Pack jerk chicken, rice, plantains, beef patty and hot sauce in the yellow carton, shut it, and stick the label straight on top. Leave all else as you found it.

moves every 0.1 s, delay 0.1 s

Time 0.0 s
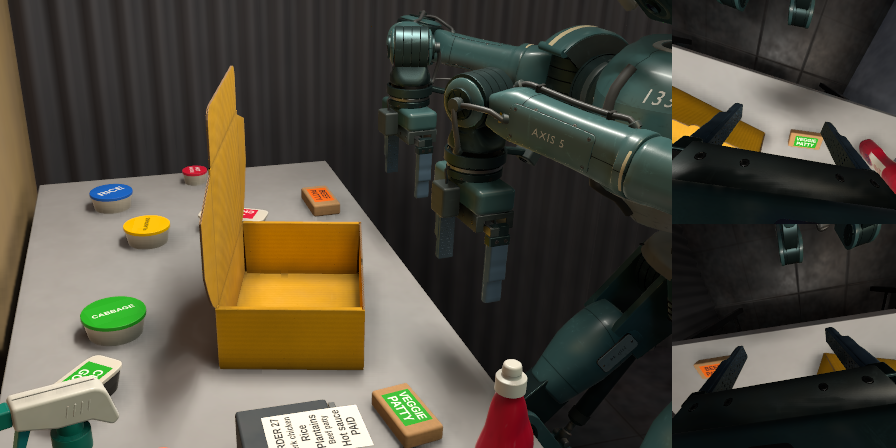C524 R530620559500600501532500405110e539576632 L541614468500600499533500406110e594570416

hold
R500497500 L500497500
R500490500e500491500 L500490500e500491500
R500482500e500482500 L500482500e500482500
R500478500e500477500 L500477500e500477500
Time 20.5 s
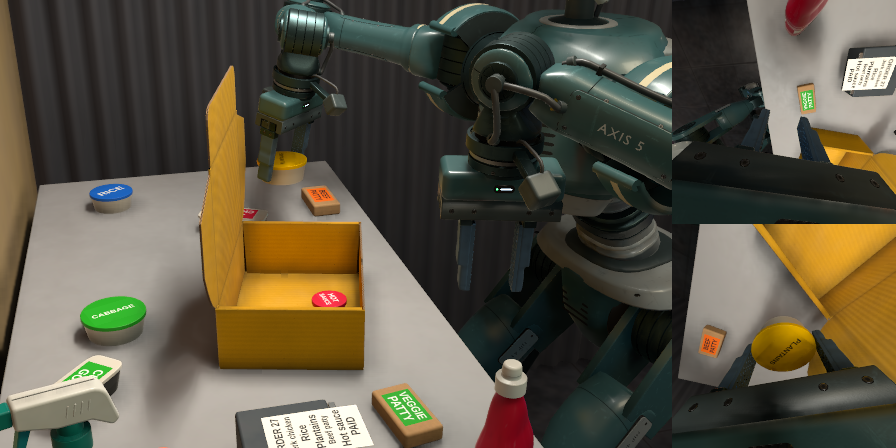C524 R481611542482598510449499414076e485566611 L541597431499600505400499503040e604568396

R498509443
R496509443500500500500
R495509443
R494509443500500500500e495498443
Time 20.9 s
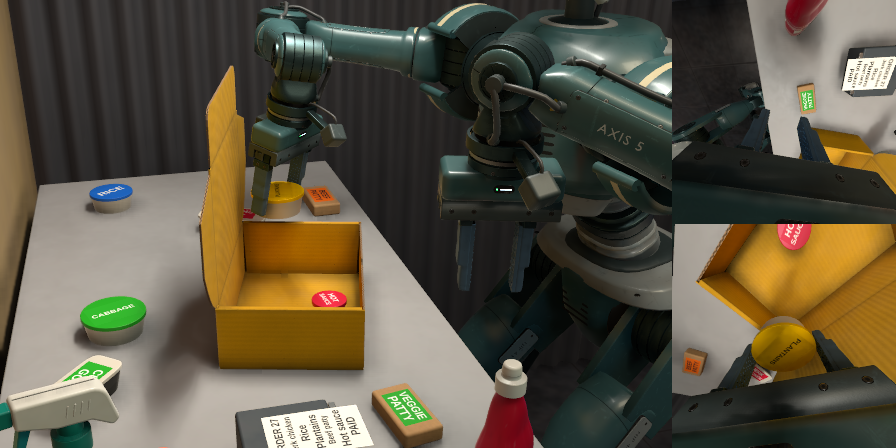C524 R479615518482598510449500414076e478567586 L541597431499600505400499503040e604568396

R495509447e499499447
R495508459
R497508473
R498506487
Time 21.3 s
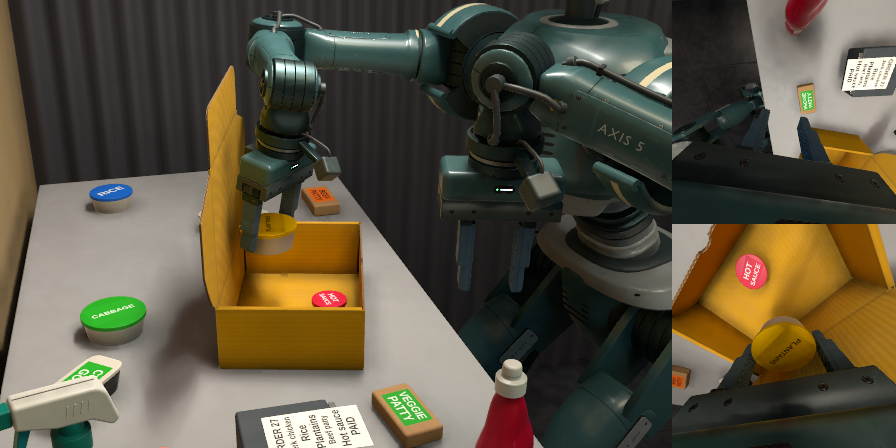C524 R478619501482598511449500414076e478567569 L541597431499600505400499503040e604568396

hold
R499499500
R499499500
R499501500
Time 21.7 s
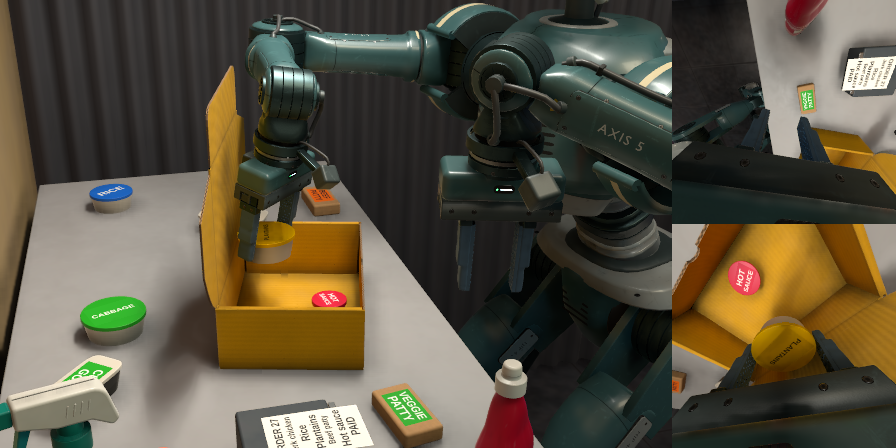C524 R477619500482598510449500414076e478568568 L541597431499600505400499503040e604568396

R499508500
R499518500
R499530500
R500539500
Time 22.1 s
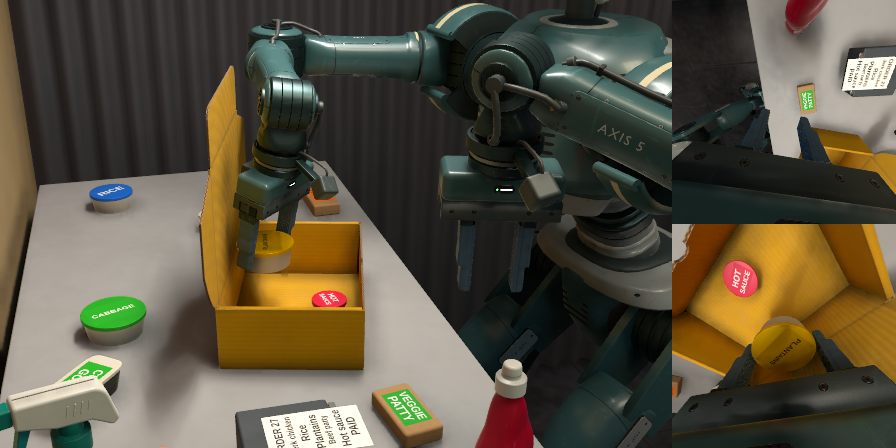C524 R477626500482598510449500414076e478571568 L541597431499600505400499503040e604568396

R500538500
R500534500
R500525500
R501518500500500500509
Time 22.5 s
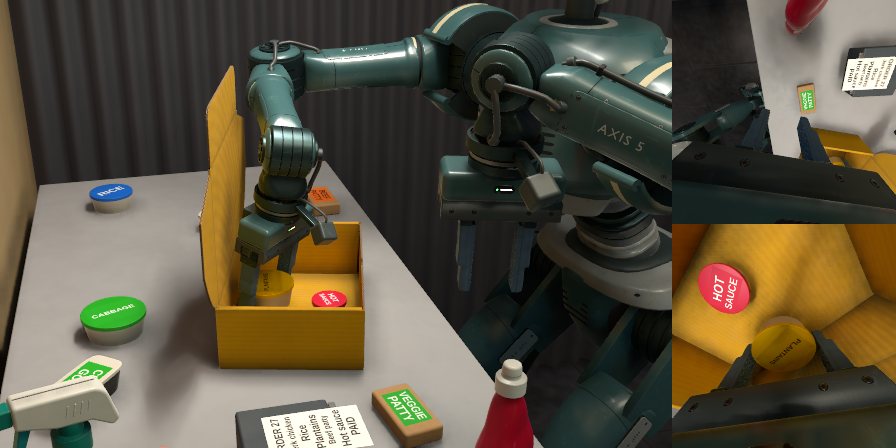C524 R477640500482598510449500414076e478578568 L541597431499600505400499503040e604568396

R500509500
hold
R500500500
R500498500
R500490500
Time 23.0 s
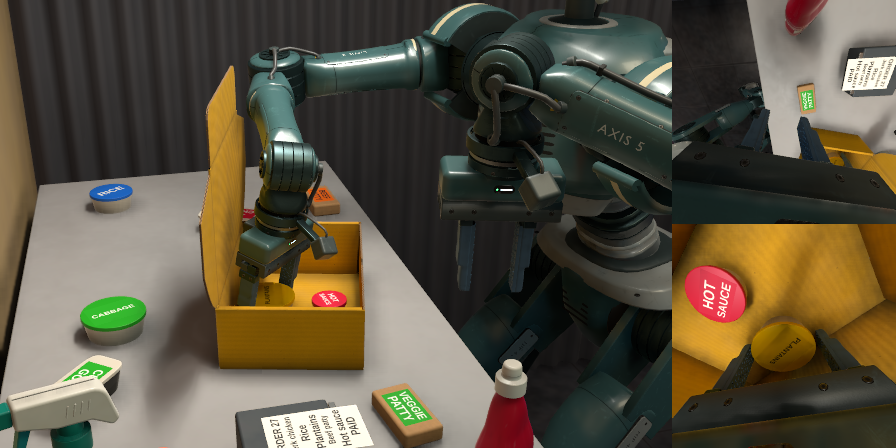C524 R477643500482598510449500414085e478579568 L541597431499600505400499503040e604568396

R500479500
R500465500
R500455502500500500497
R503457512500501500500
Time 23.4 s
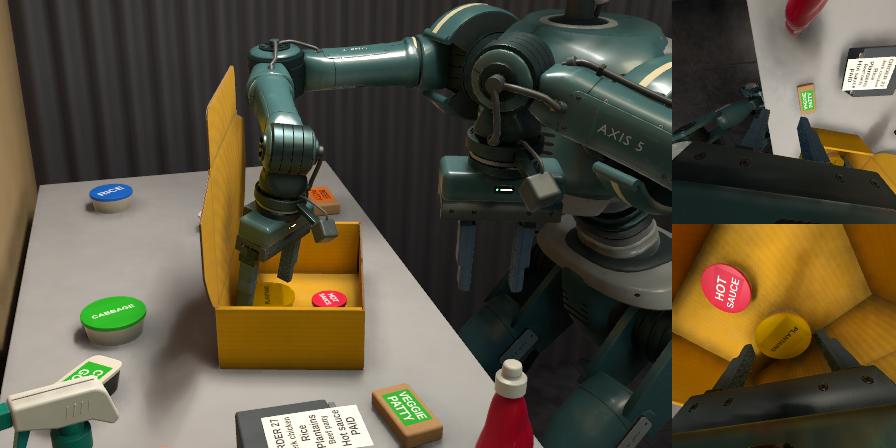C524 R477632500482598510449500414085e478573568 L541597431499600505400499503040e604568396

R506465524500504499497
R509479538499507498500
R511489549498509498497
R512497555498511498500
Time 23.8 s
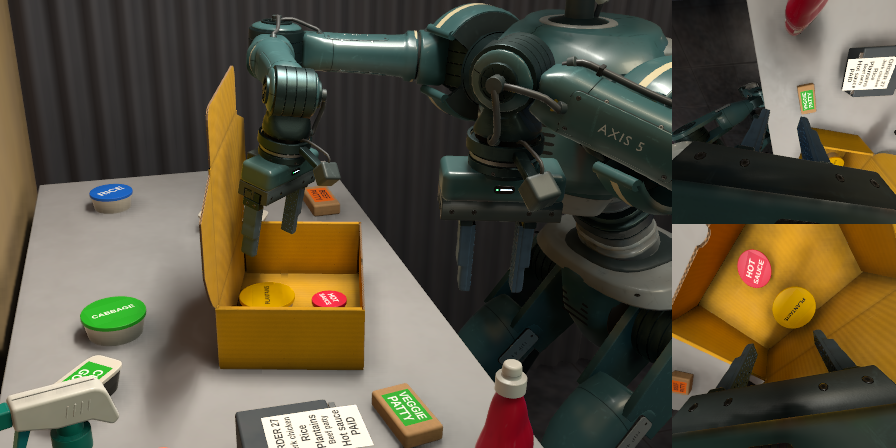C524 R480620511484598510444499417077e478569583 L541597431499600505400499503040e604568396

R511498556498512498500
R510499555498512498500
R508500555498513497500
R507502555497514497500
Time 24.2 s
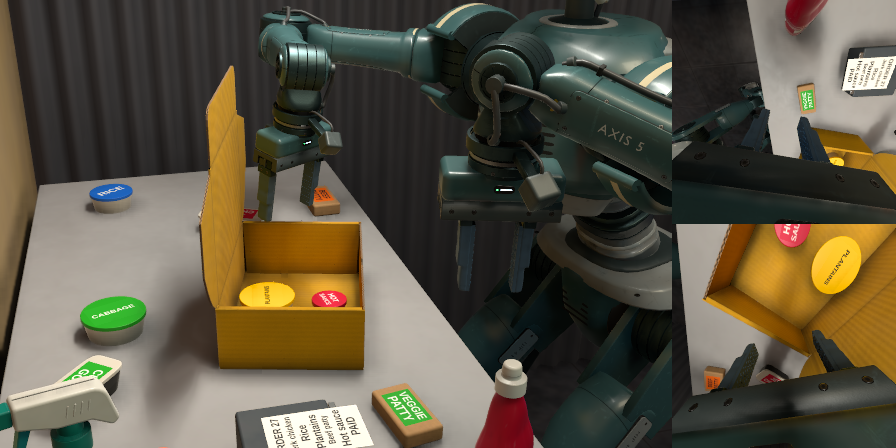C524 R484619534488599508431497428077e483570606 L541597431499600506400499503040e604568396

R506502556497514497500
R505503555497514497500
R505503556498514497500
R506503555498514497500
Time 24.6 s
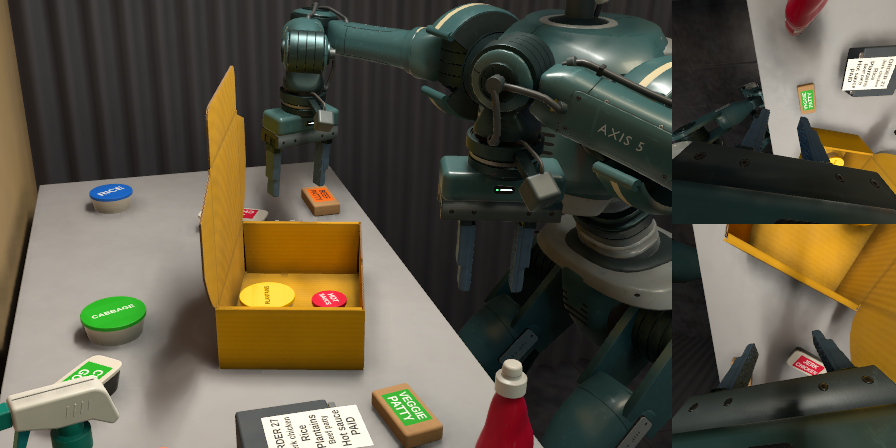C524 R487620557493600505418497444077e498572631 L541597431499600506400499503040e604568396

R508503555498513498500
R509504555498513498500
R509505555498512498500
R509506553498511498500
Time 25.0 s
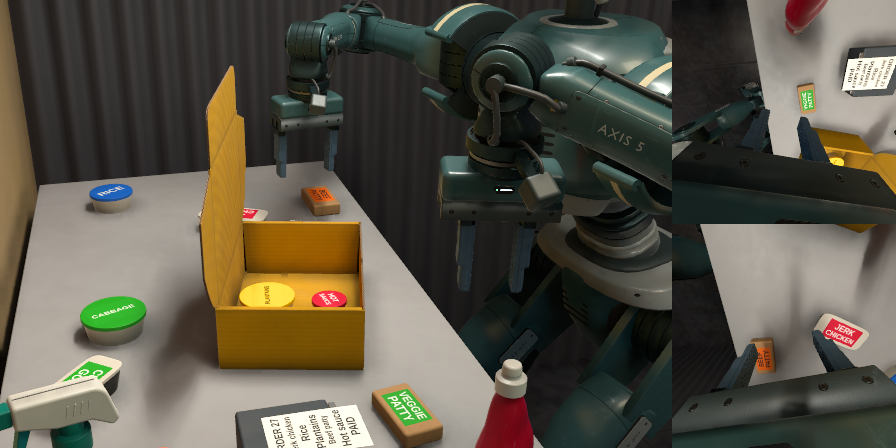C524 R490621583498600502408499462077e523573649 L541597431499600505400499503040e604568396

R509507551498509498500e560503521
R507509537499506499500e543504512
R503511523500504499500e525502506
R501508510e510499503
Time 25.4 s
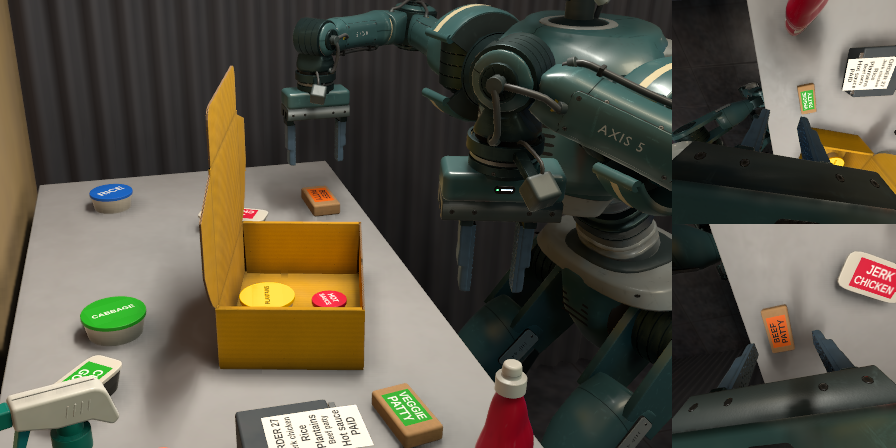C524 R493624598500600500404499471077e542574655 L541597431499600505400499503040e604568396

Re503500501
hold
hold
R501510499500500500497
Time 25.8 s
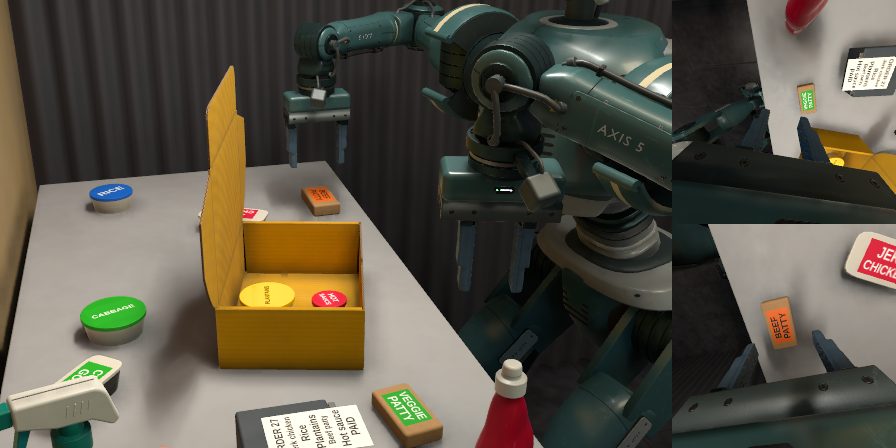C524 R494626599500600500404500472077e543574655 L541597431499600505400499503040e604568396

R502522499
R503533499500500500497
R502538499
R502534500500500500497
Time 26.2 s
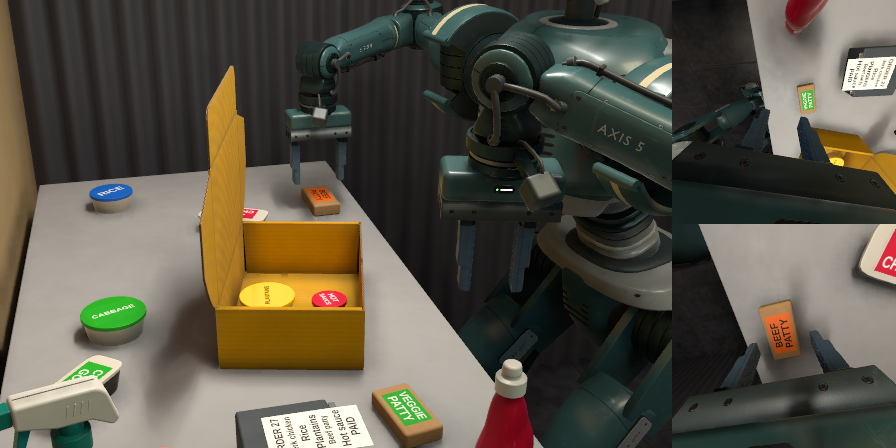C524 R494638599500600500404500472070e543573655 L541597431499600505400499503040e604568396

R501524500
R500512500500500500497
hold
R500500500500500500497
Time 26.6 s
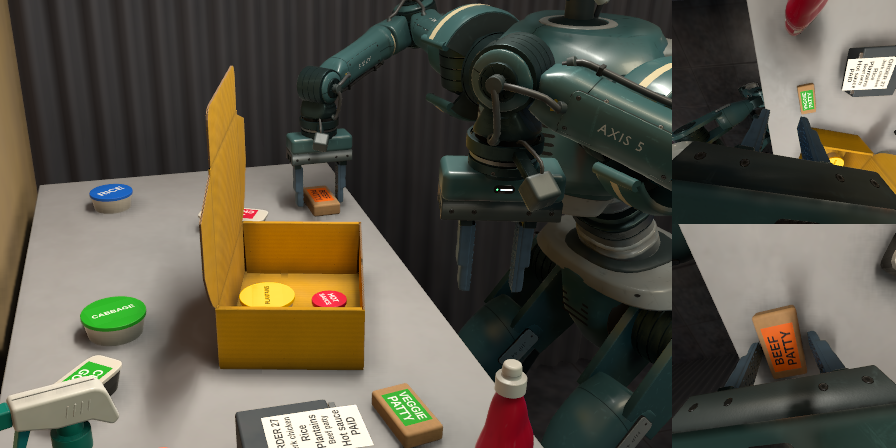C524 R495644599500600500404500472065e541572655 L541597431499600505400499503040e604568396

hold
R500500500500500500497
hold
R500500500500500501497
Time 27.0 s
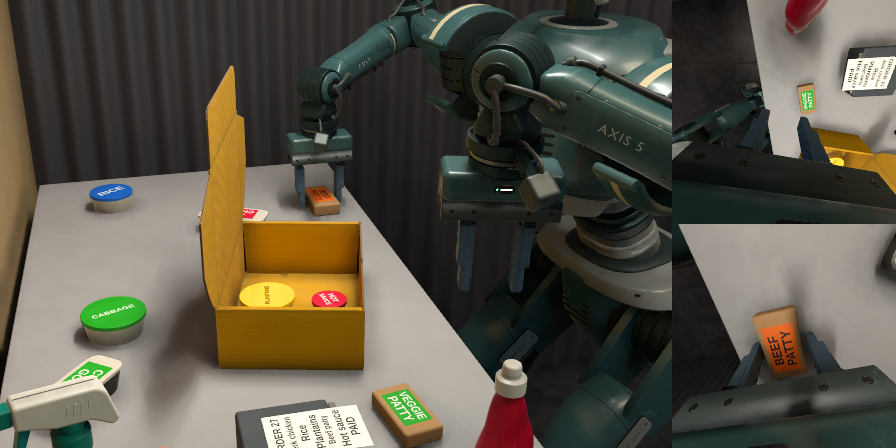C524 R495644599500600500404500472056e541572655 L541597431499600505400499503040e604568396

hold
R500500500500500500497
hold
R500500500500500500497
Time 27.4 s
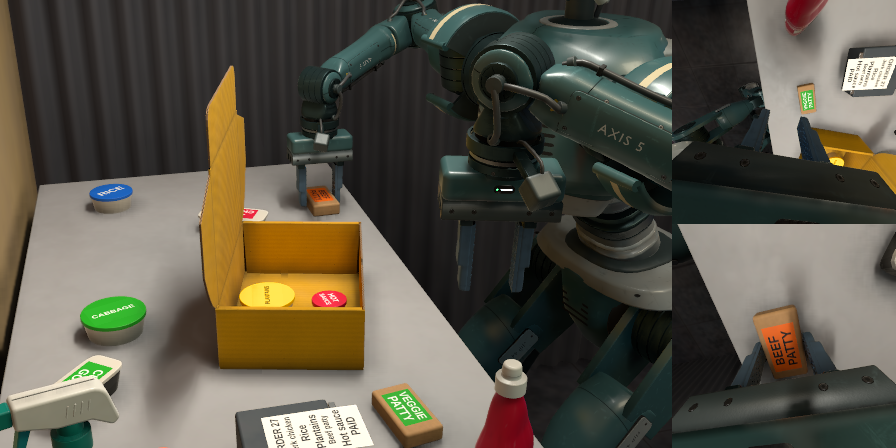C524 R495644599500600500404500472050e541572655 L541597431499600505400499503040e604568396

hold
R500500500500500500497
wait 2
R500498500e501504501
R500490500
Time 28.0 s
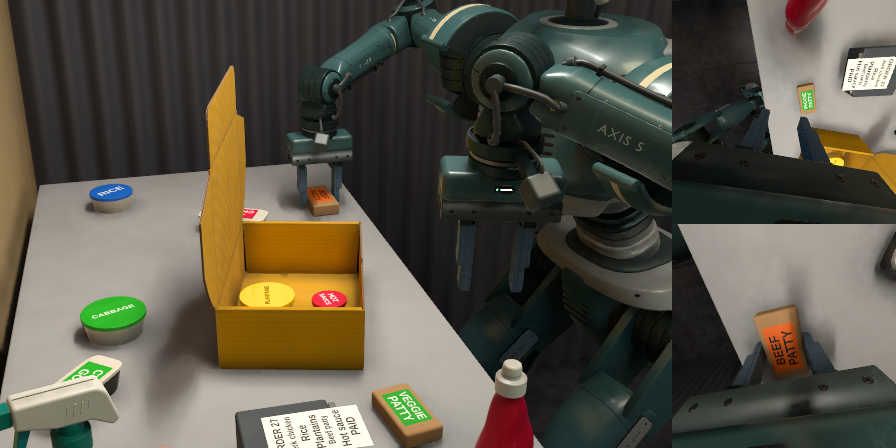C524 R495644599500600500404500472050e541573655 L541597431499600505400499503040e604568396

R499480498500499500500
R497470487500494500500
R493466473500487500500
R491470463500482500500
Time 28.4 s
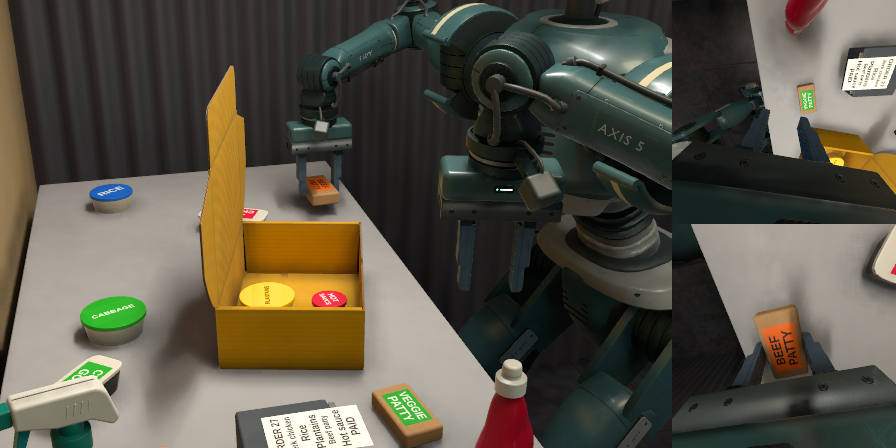C524 R494635595500600500406500466050e537573654 L541597431499600505400499503040e604568396

R491477458500481499500
R493483458500481499500
R494486459500481500500
R497488460499481500500
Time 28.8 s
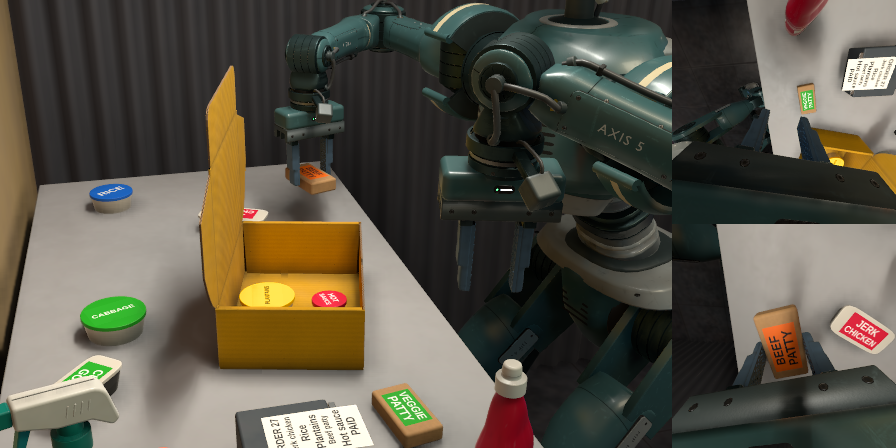C524 R490626579501600500419501442050e517573646 L541597431499600505400499503040e604568396

R499490461499481500500
R500492461499480500500
R502493462500480500500e465494469
R503494462500481500500e467494467
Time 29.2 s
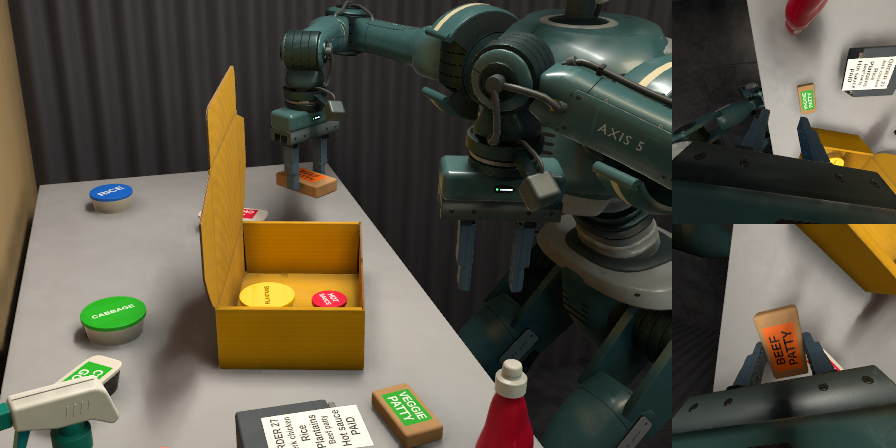C524 R490622562501600500438500421050e501572634 L541597431499600505400499503040e604568396

R502495461500481500500e469494467
R502496460499481500500e471497462
R502496459499480500500e474495462
R503497457500480500500
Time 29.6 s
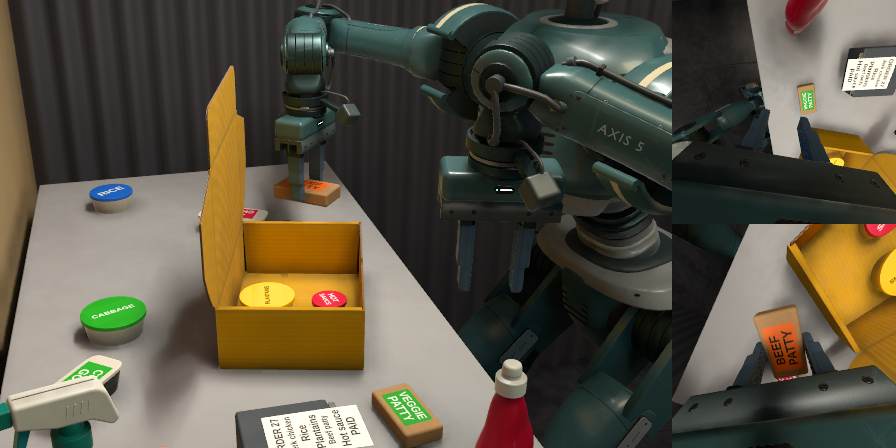C524 R491620546501600500462500407050e489570618 L541597431499600505400499503040e604568396

R502497456500481500500
R502496453499482500500
R502499453499483501500
R502501461500487501500
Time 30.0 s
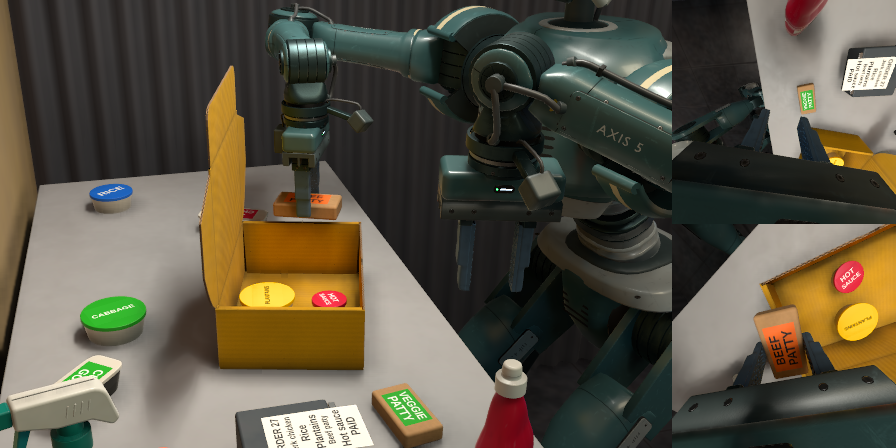C524 R491619527501600500488500401050e480569598 L541597431499600505400499503040e604569396

R501503473500492500500
R500503488499496500500
hold
R500500500
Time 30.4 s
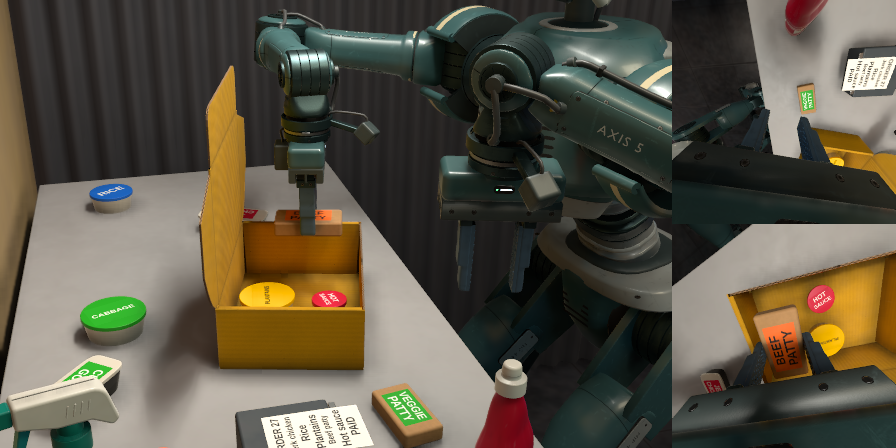C524 R492620518500600500500500400050e479570591 L541597431499600505400499503040e604569396

hold
R500501500
R498508501
R496517501
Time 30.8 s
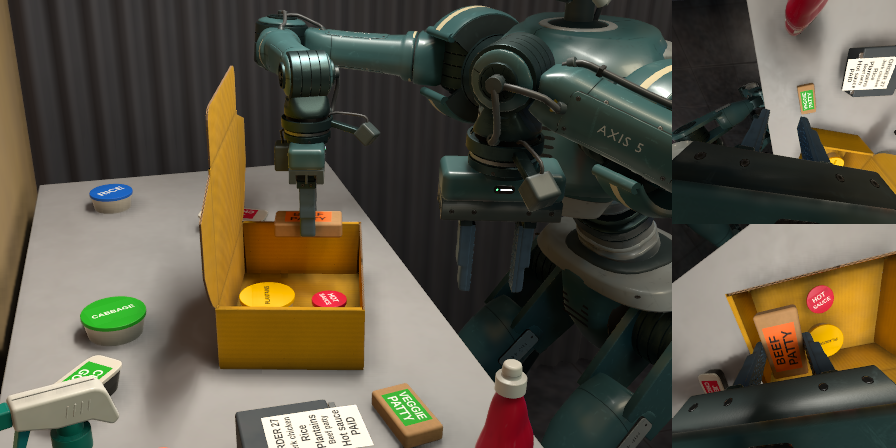C524 R492621518500600500500500400050e479570591 L541597431499600505400499503040e604569396

R496530501
R498538500
R500539500
R501535500
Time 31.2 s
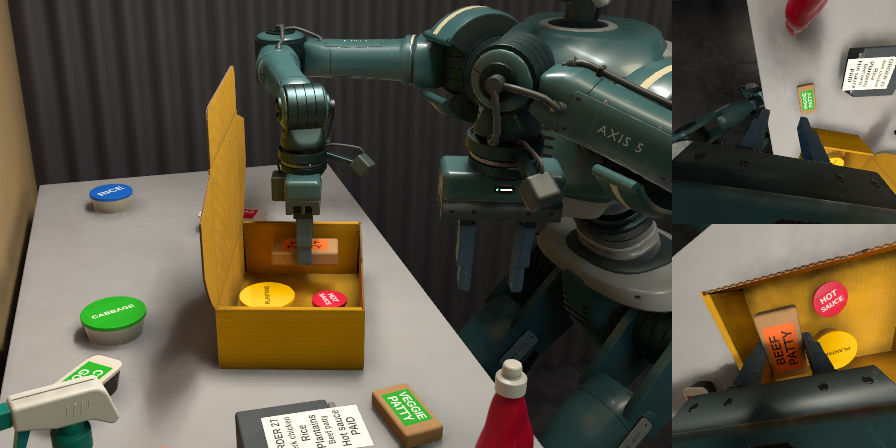C524 R491635518500600500499500400050e479577592 L541597431499600505400499503040e604569396

R500526500e501510498
R500518500500500500509e501506498
R500508500e500500500
R500504500e500502499
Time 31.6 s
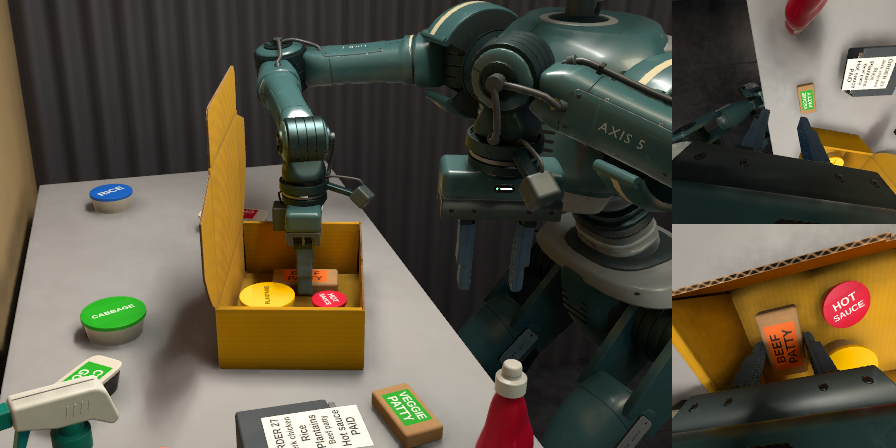C524 R491644518500600500500500400059e479581591 L541598431499600505400499503040e605568396

hold
R500498500
R500490500
R500480500
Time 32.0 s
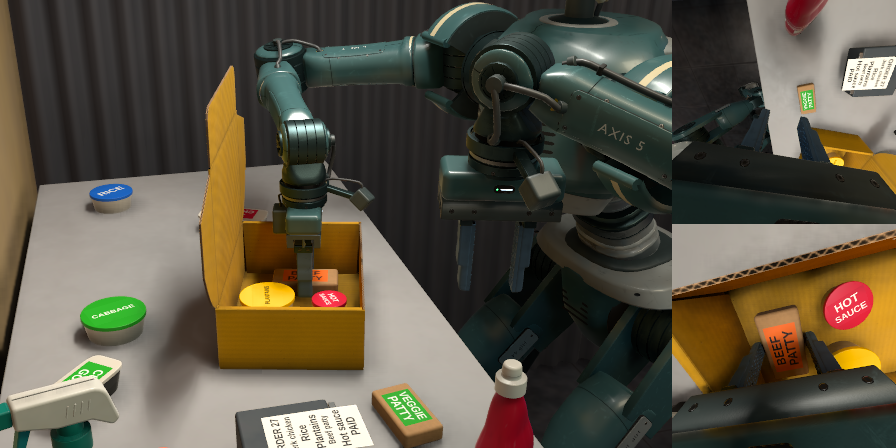C524 R491643518500600500500500400059e479580591 L541597431499600505400499503040e604568396

R500466500
R500457502
R498455509
R497461518501501500517
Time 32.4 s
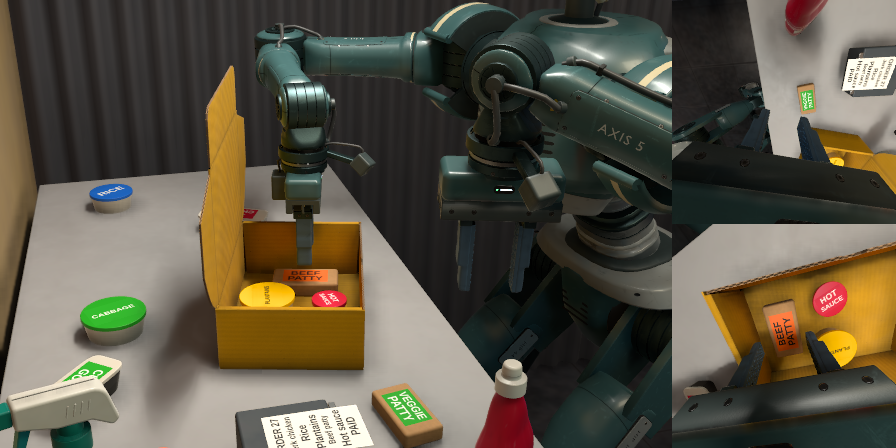C524 R490626519500600500499500400059e479573593 L541597431499600505400499503040e604568396

R494475533501502500500
R491487546501503501500
R490495554501504501500
R489496553501504500500e525497552
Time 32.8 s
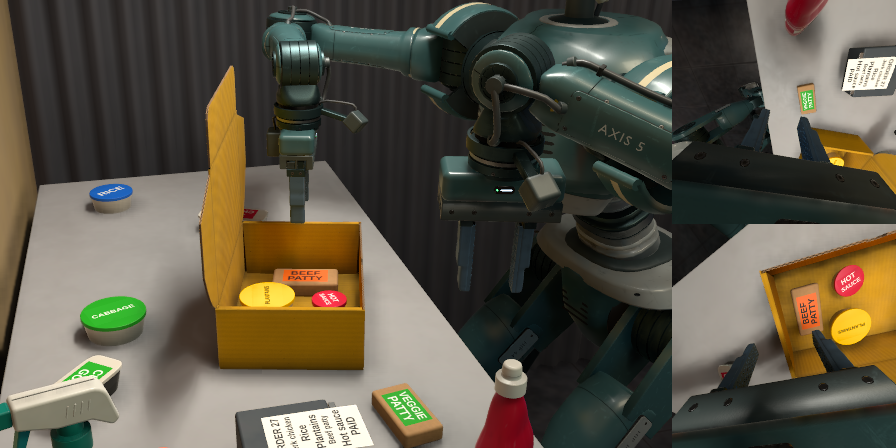C524 R487619536499600501495500400076e485570610 L541597431499600505400499503040e604568396

R488497552501504500500
R486498553501505500500
R482500551501505500500
R476503549501505500500
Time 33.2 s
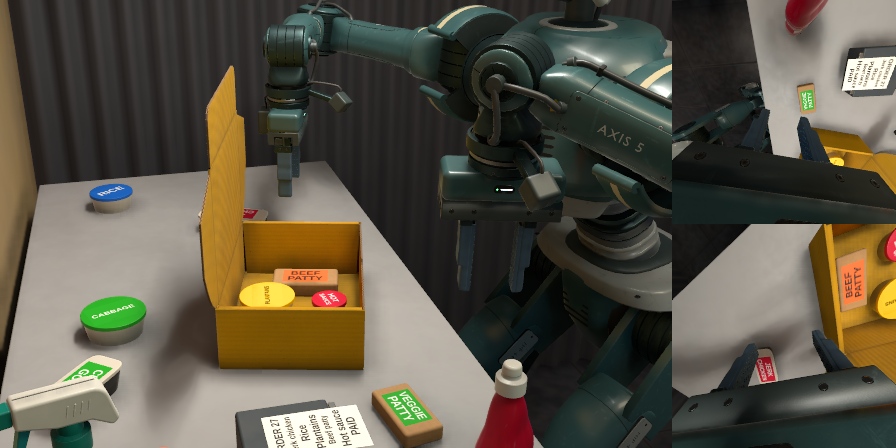C524 R481618558499600501489501401076e497571630 L541597431499600505400499503040e604568396

R469508542500504500500
R462511535500504500500
R456511523500503500500
R455508512500503500500e492499493
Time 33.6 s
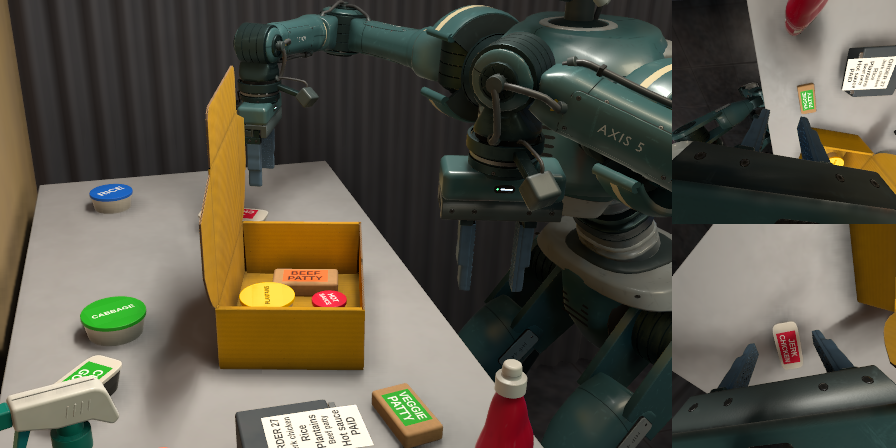C524 R466622573500600501483501401076e504573637 L541597431499600505400499503040e604568396

R466509504e490498491
R479510499
R491508498
R497503498
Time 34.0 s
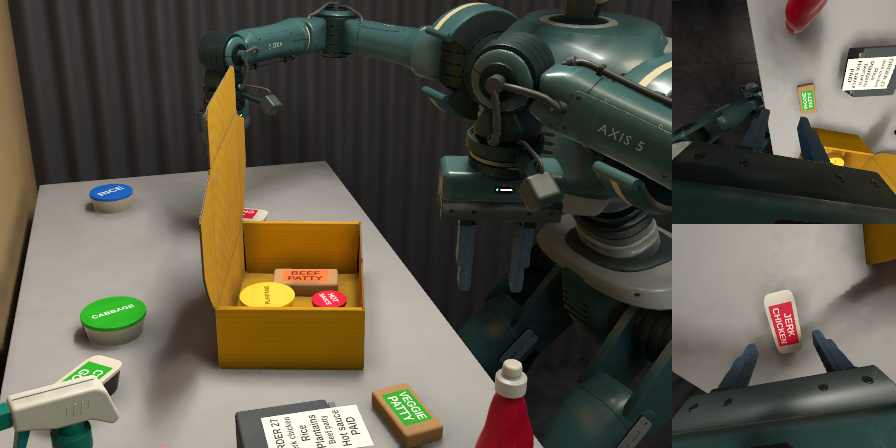C524 R456625574500600501482501402076e500573633 L541597431499600505400499503040e604568396

R500500499499500500500
hold
hold
hold
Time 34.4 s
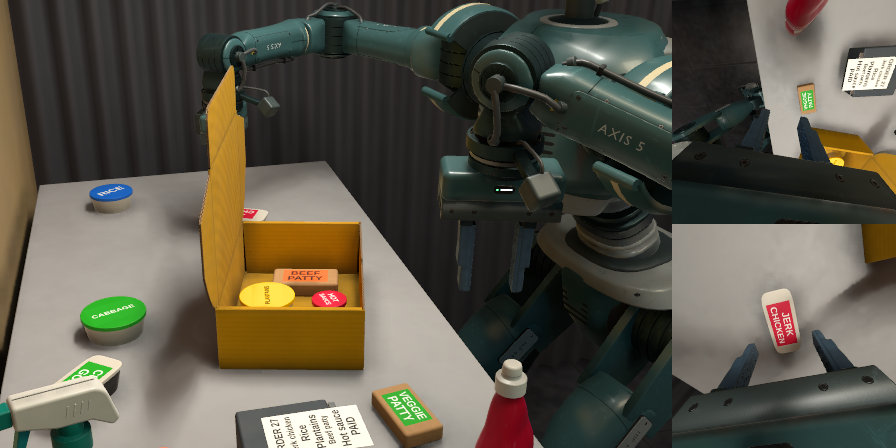C524 R456625573500600500482500402076e501573634 L541597431499600505400499503040e604568396

hold
hold
R501500500
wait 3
R502510500500500500497
R503522499
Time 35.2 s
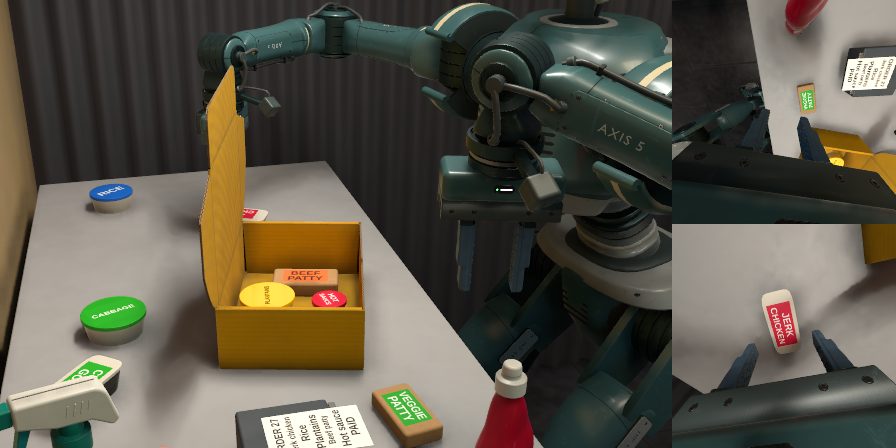C524 R457626573500600500482500402076e501573634 L541597431499600505400499503040e604568396

R504534499500500500497
R503538499500501500497
R502533499500501500497
R500524500500500500497
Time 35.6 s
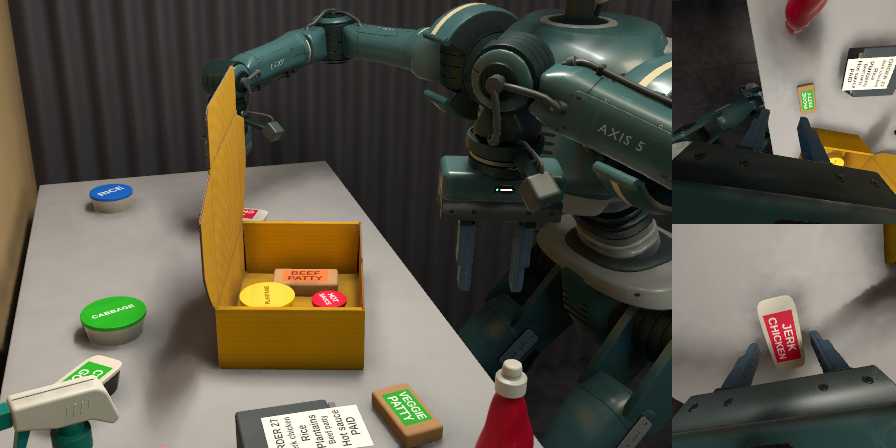C524 R458640573500600500481500402069e501577633 L541597431499600505400499503040e604568396

R499512500500500501497
R500504500500500500497
R500500499500500500497
R500500500500500500497
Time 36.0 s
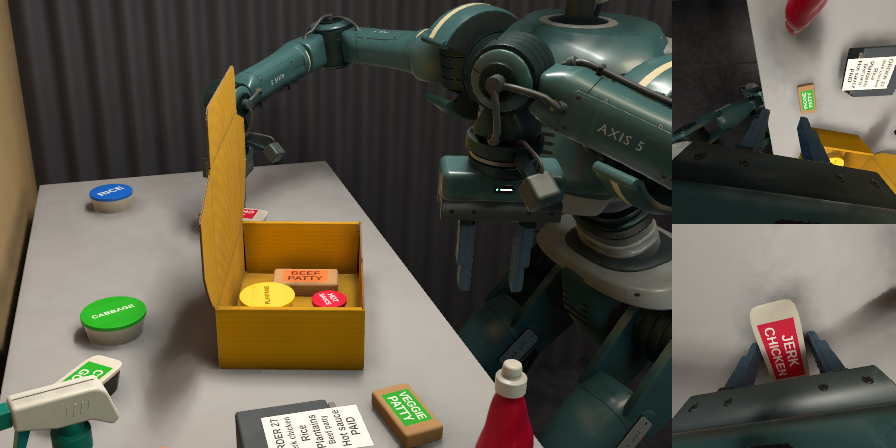C524 R458644573500600500481500402063e500578633 L541597431499600505400499503040e604568396

R500500500500500500497
R500500500500500500497
R500500500500500500497
R500500500500500500497
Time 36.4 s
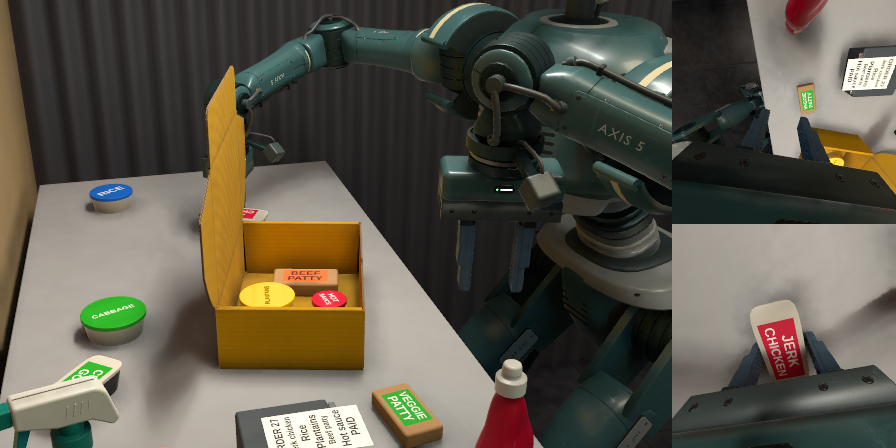C524 R458644573500600500481500402057e500578633 L541597431499600505400499503040e604568396

R500500500500500500497
R500500500500500500497
R500500500500500500497
R500500500500500500497
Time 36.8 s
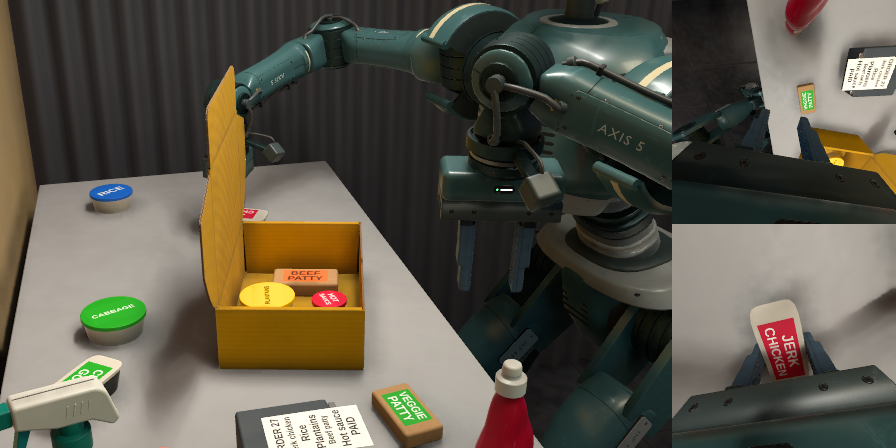C524 R458644573500600500481500402051e500578633 L541597431499600505400499503040e604568396

hold
R500500500500500500497
hold
R500500500500500500497
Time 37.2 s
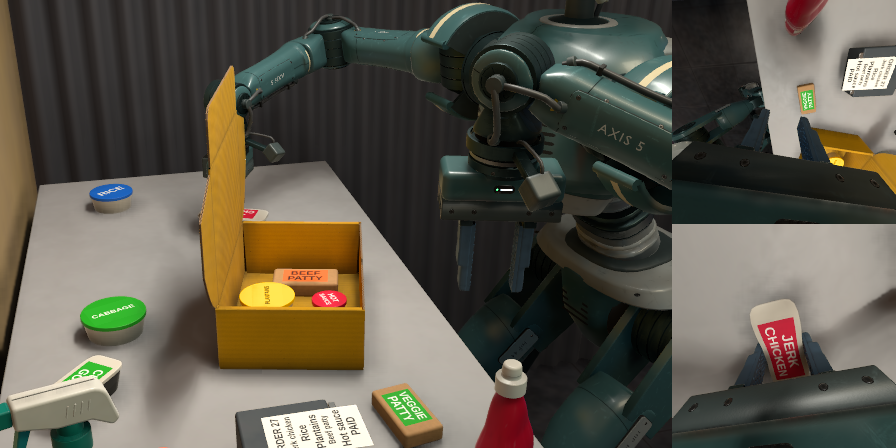C524 R458644573500600500481500402047e500578633 L541597431499600505400499503040e604568396

hold
R500500500500500500497
hold
R500498500
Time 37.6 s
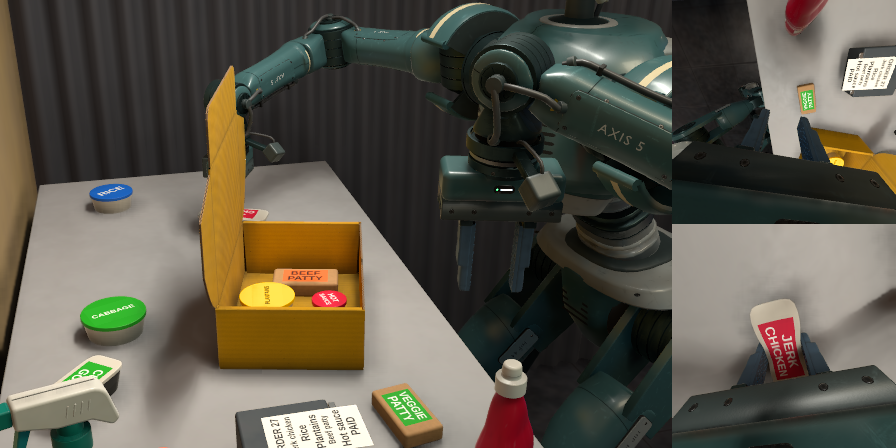C524 R458644573500600500481500402043e500578633 L541597431499600505400499503040e604568396

R500491500
R502481500
R511469499
R523462498
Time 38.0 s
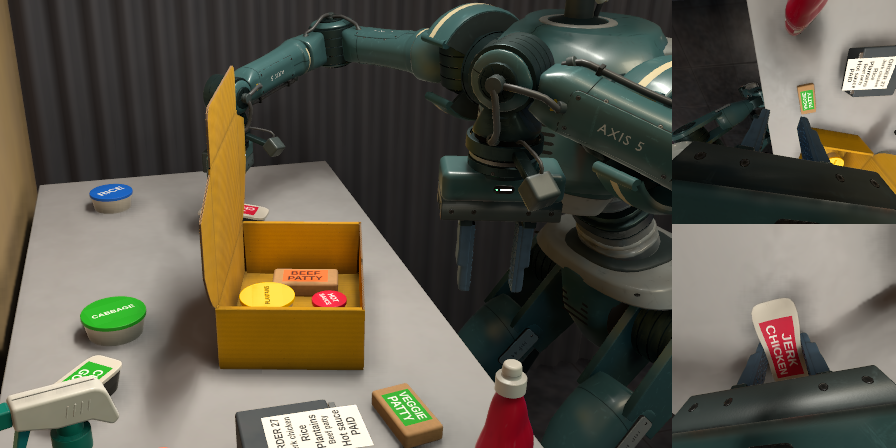C524 R459639573500600500481500402043e501576634 L541597431499600505400499503040e604568396

R535463494500500501500
R542470489
R540475478500498500500
R535478468500497500500e485491486 Le500501500
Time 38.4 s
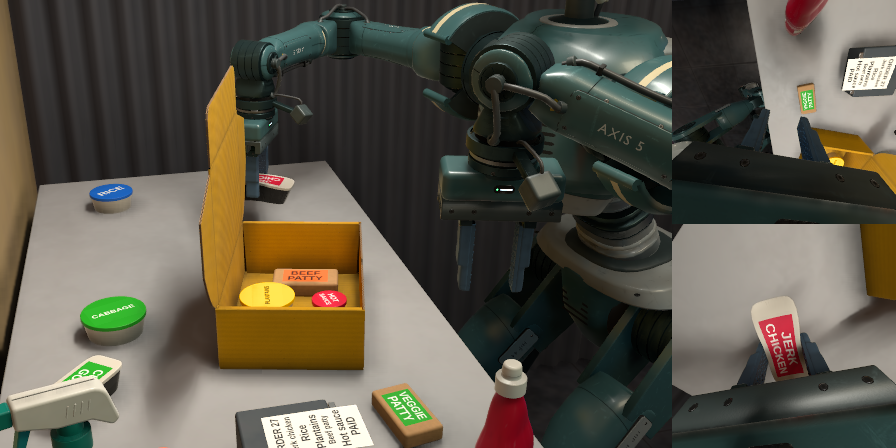C524 R473625570499600500481500402043e504574637 L541597431499600505400499503040e604568396

R526483457500496500500
R520488452500495499500
R515492447500494499500
R511495446500494500500
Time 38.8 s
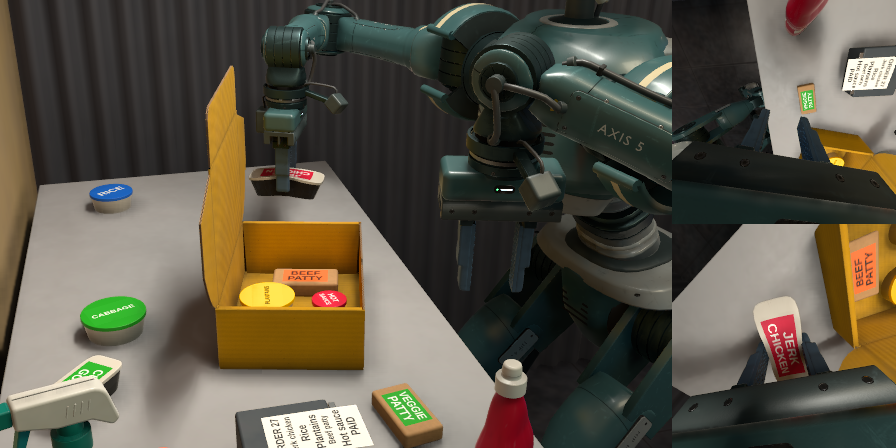C524 R484619552499600500488500401043e491570623 L541597431499600505400499503040e604568396

R509497446500494500500e471493448
R508498446500494499500
R507498445499495499500
R506499445499496500500
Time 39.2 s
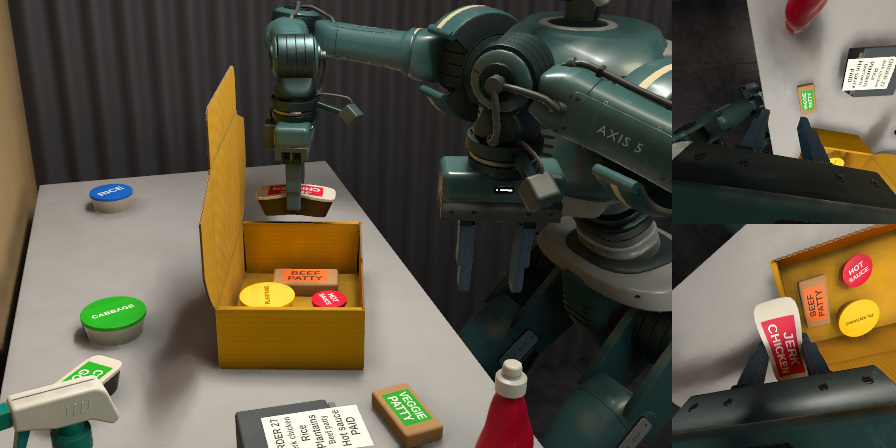C524 R487618529499600501496501400043e481568600 L541597431499600505400499503040e604569396

R505501445499497500500
R505501446
R505501445
R505500446
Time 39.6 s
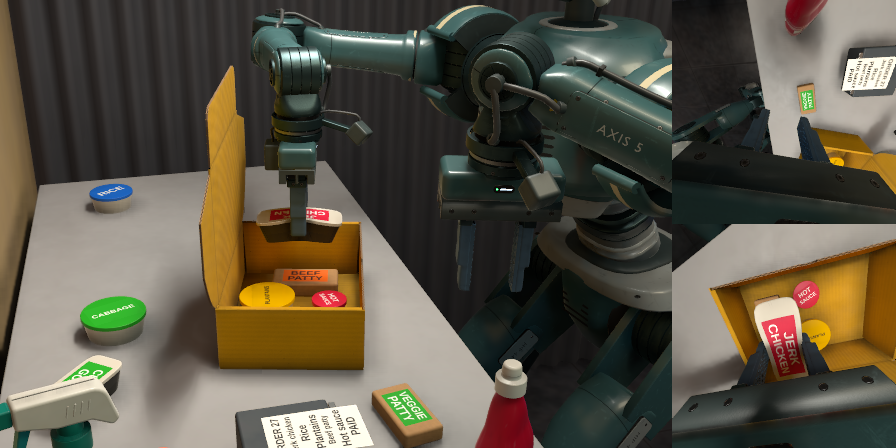C524 R490618503499600501499501400043e478568577 L541597431499600505400499503040e604569396

R504501447
R504501451499500499500
R503503462
R502504474
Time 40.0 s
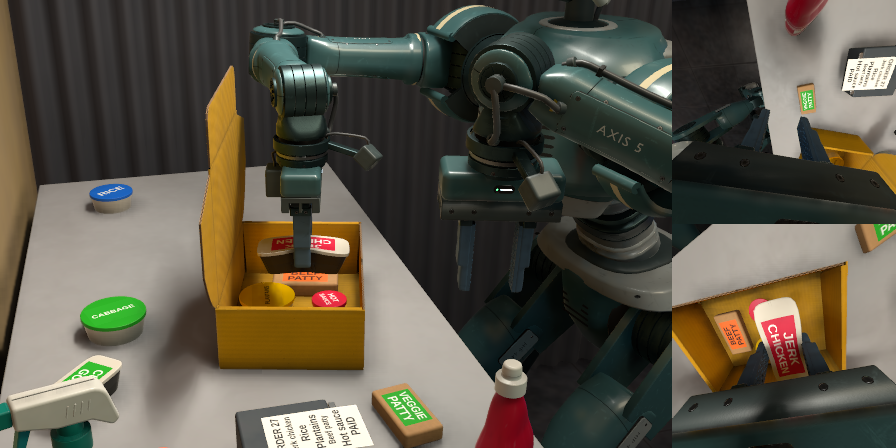C524 R491619485500600500499500400043e481569557 L541597431499600505400499503040e604569396

R500503488
hold
R500499500
hold
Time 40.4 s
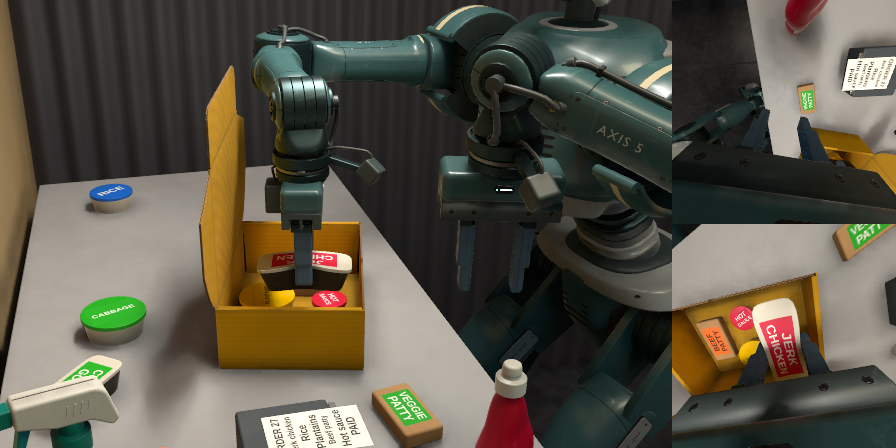C524 R491620480500600500499500400043e482569554 L541597431499600505400499503040e604569396

R500501500
R497507500
R495517501
R495529501
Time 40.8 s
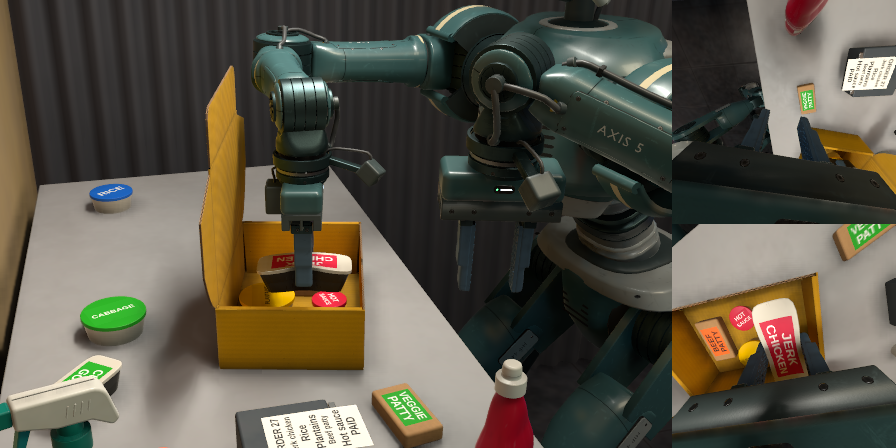C524 R491622480500600500499500400043e481571555 L541597431499600505400499503040e604569396

R498538500
R500540500
R501534500
R500525500
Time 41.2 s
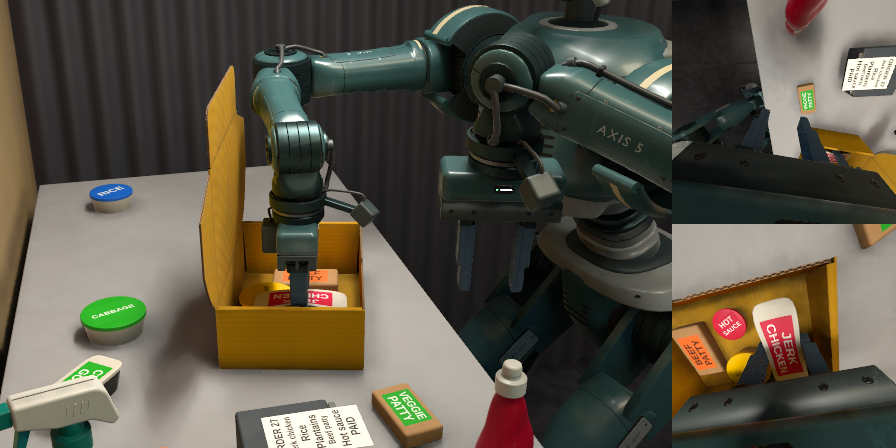C524 R490637480500600500499500400043e481579554 L541597431499600505400499503040e604569396

R500518500500500500517
R500509500
hold
R500500500
